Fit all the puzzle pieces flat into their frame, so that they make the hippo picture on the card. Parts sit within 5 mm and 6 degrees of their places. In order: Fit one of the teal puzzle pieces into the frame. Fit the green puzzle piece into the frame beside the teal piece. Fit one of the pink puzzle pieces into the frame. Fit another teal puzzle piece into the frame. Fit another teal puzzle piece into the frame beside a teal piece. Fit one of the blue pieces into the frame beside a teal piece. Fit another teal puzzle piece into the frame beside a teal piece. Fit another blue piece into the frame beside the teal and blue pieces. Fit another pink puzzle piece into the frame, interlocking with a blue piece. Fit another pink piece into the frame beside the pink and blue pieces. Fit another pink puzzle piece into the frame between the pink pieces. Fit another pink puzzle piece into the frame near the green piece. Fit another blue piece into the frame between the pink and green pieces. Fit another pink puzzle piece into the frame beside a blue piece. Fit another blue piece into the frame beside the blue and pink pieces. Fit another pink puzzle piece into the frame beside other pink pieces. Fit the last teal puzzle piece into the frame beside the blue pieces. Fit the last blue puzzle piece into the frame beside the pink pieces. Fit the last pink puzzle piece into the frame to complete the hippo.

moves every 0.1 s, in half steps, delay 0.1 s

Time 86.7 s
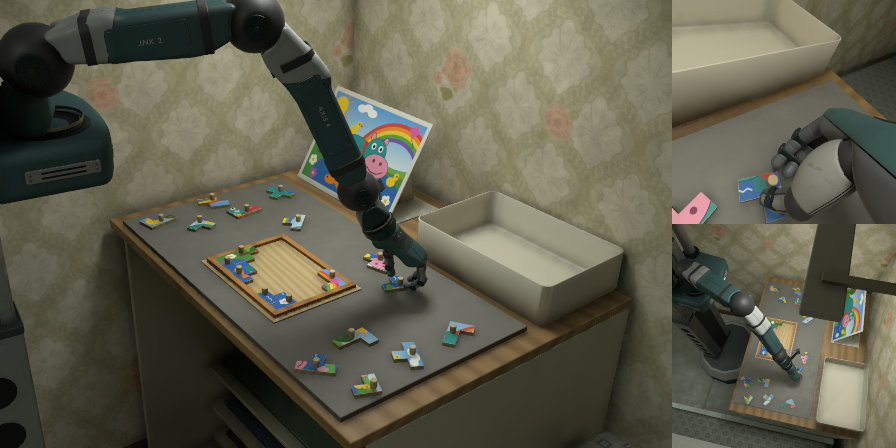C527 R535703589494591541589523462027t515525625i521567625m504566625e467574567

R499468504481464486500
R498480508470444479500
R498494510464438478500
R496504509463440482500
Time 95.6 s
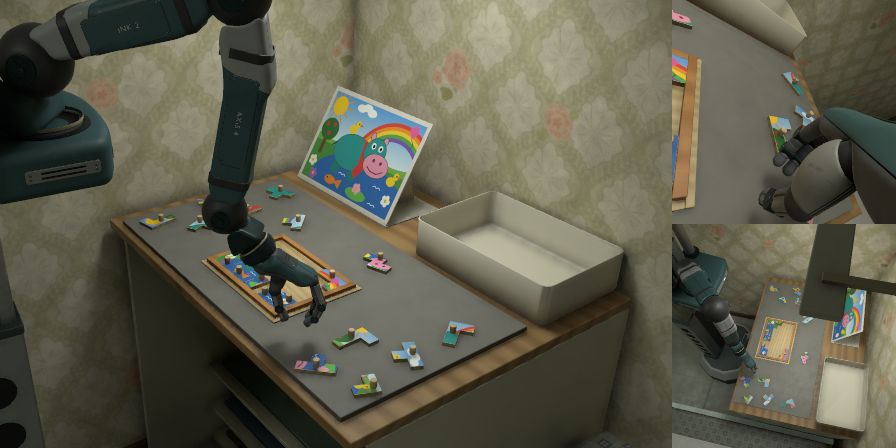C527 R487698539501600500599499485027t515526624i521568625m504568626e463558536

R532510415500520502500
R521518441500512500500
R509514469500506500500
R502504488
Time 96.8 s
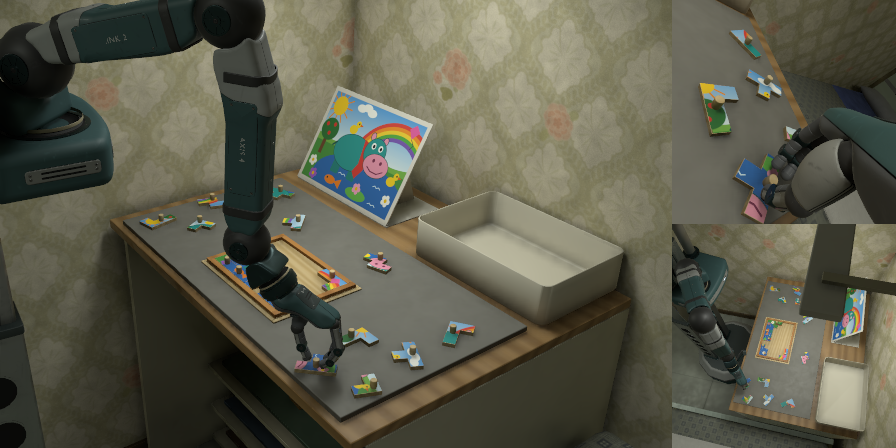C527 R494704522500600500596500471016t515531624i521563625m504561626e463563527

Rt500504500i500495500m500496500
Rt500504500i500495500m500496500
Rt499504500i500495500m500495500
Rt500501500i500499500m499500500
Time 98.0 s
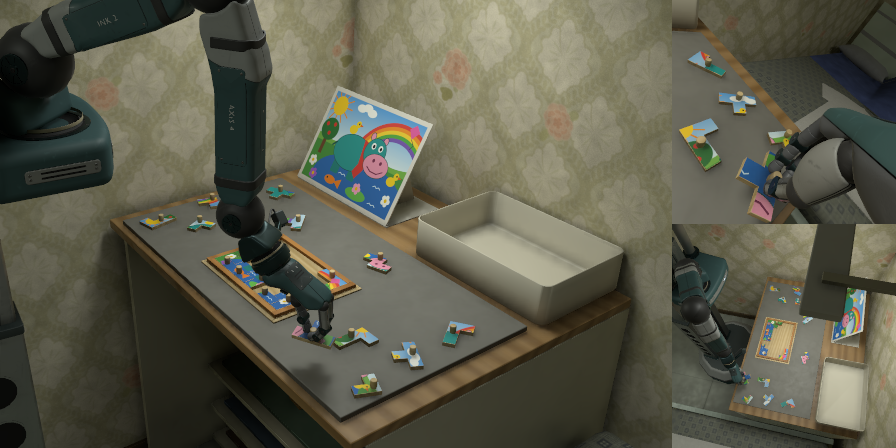C527 R491691526508595529576513436003t515537625i521557626m504552625e458550529

R484504517548574523500
R485502515542574531500
R486502516536574540500
R488502518531572547500
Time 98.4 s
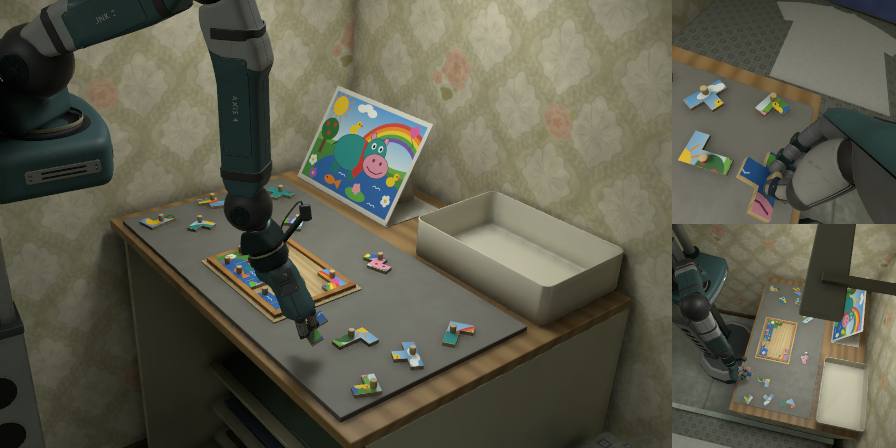C527 R489691531515585551533545417003t515537624i521557626m504552625e457548530

R488500520522570552500
R488498520515570556500
R489498522506570559500
R490498527494570558500
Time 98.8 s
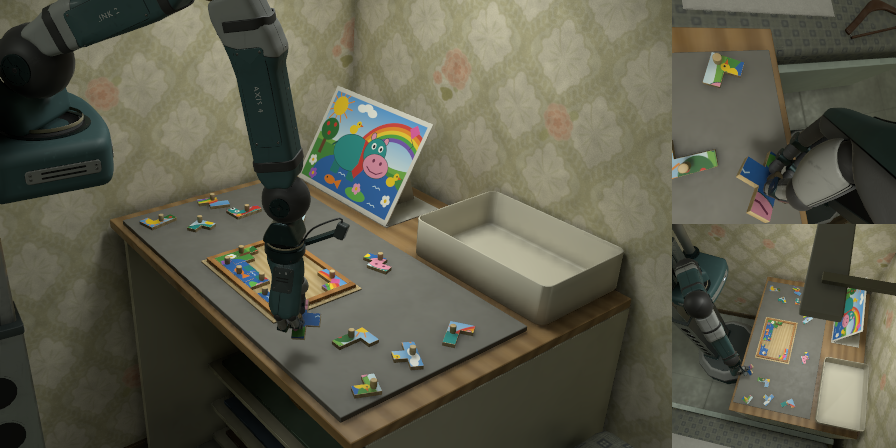C527 R486691535514580558467559426003t515537624i521557626m504552625e458548533

R489498530484570556500
R489498534473570550500
R487502534462568543500
R487528532458560532500
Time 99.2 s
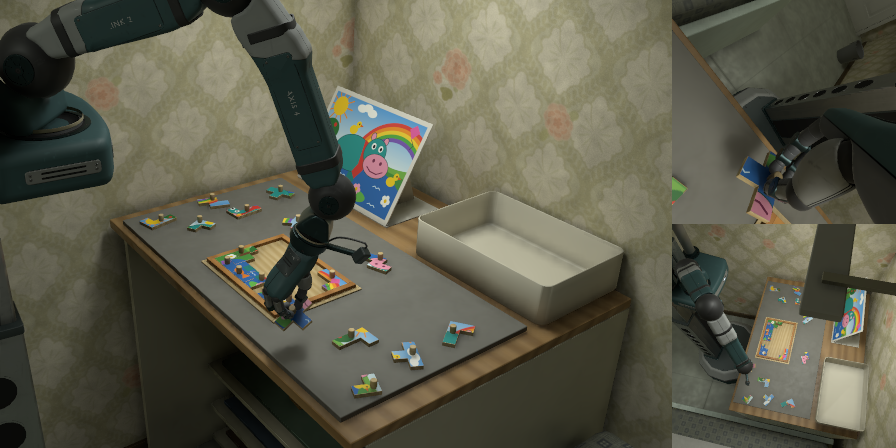C527 R483691541507591542415528455003t515537624i521557626m504552625e463555540

R488556528461550522500
R493560515475530511500
R497550503491510504500
R500532502
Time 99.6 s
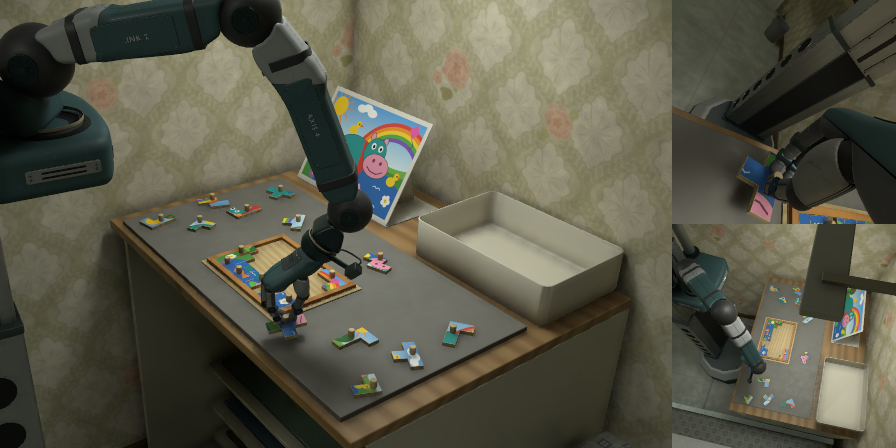C527 R480701546501599514401503485003t515537624i521557626m504552625e468568548

R501518504
hold
R500502500500500498500
hold
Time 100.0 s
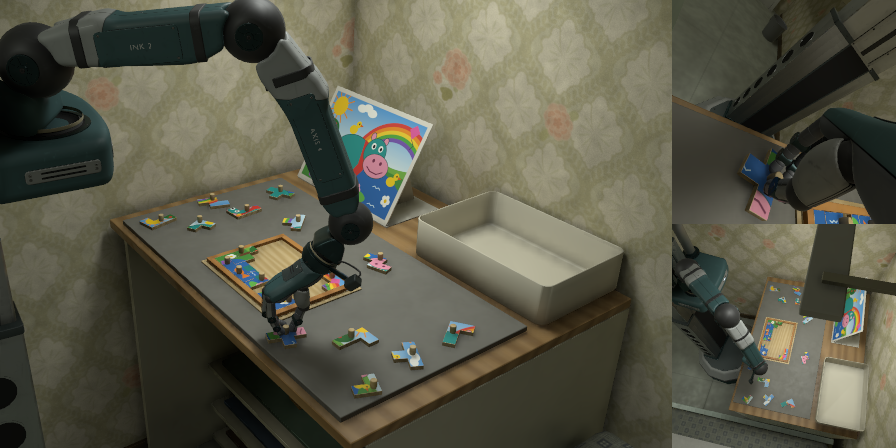C527 R480705546500599513401502485003t515536624i521557626m504552625e469573548

hold
R500500500500500498500t501503499i500498499
R500500500501500496500t501500500i500500501
Rt500498500i500502500m500502500
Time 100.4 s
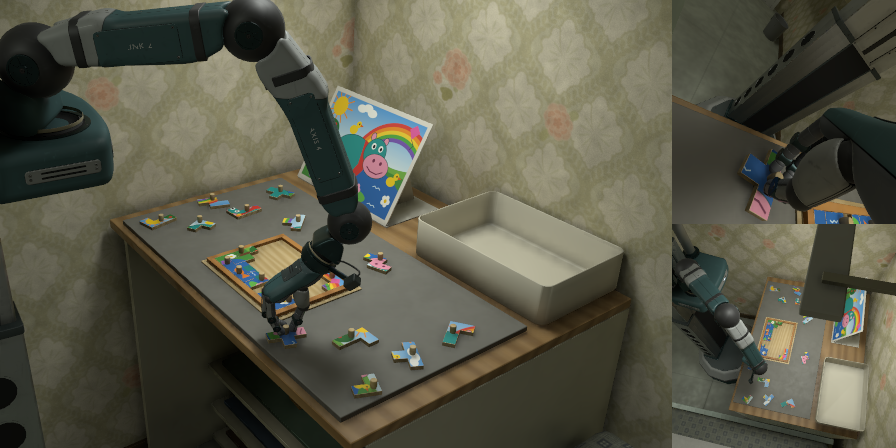C527 R480705546501599513401503485003t515536624i521557625m504552625e469572548

R500500498500500498500t500496500i500504500m500505500
R500498498t500489500i500511499m500513500
R500490500i500513499m500513499
R498470500504494499500t500494500i500507500m500512500
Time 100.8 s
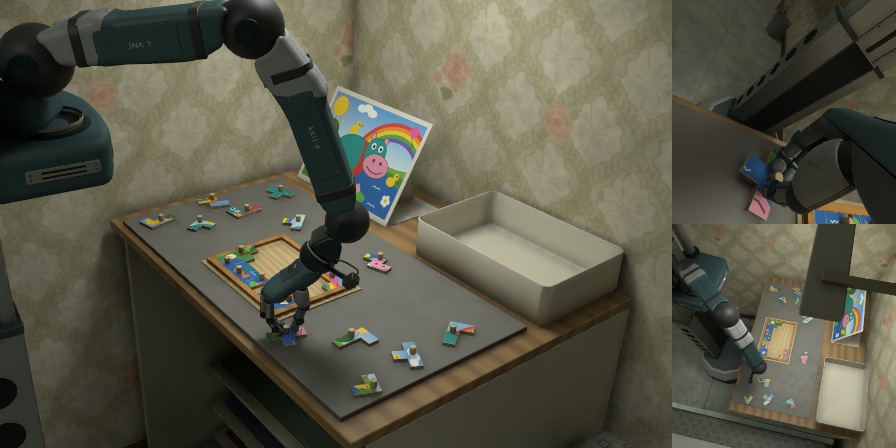C527 R480705546503599514401505485013t515532624i521562626m504557625e468571548

R498456500513484497500i500501500m500505500
R499464496527462489500
R499482494539442480500
R499496494541432470500
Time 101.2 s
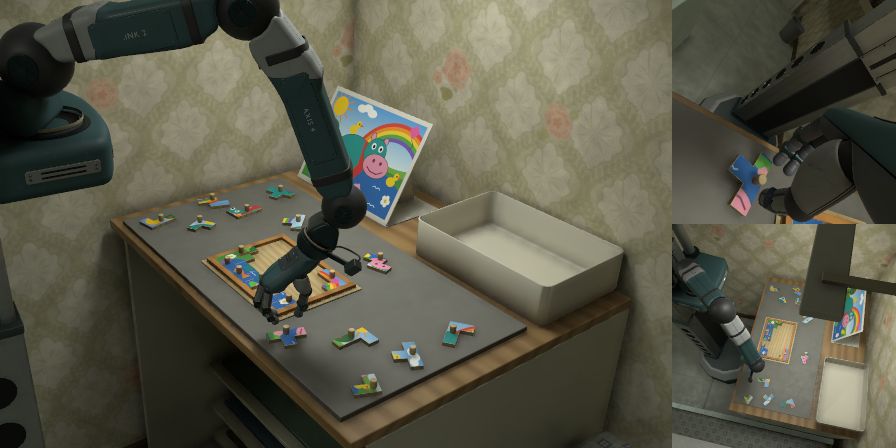C527 R480698546504597525405511472027t515526624i521568625m504568625e466563547

R499502496535430462500
R498502498528428457500
R498500500518428453500
R498500502509430449500
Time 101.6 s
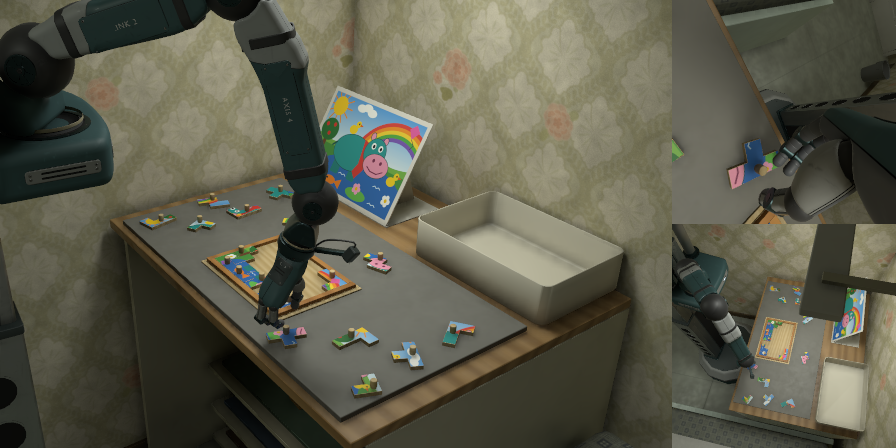C527 R480697546507585553439546436027t515526624i521568625m504568625e463555542

R498500502501430447500
R500500502493428447500
R500498502486428448500
R499498504479430453500
